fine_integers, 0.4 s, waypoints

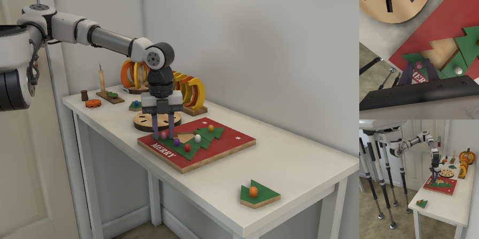R 613 100 37, 0 0 -100, 95 -32 0, 32. Base. Camera 285 -759 450, 37 85 -38, 91 -42 -4
61263,9994,3699,25533,18302,2,3151,0,0,0

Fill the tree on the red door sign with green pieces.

61246,10610,5680,25494,18357,-1,3551,-9,1,0
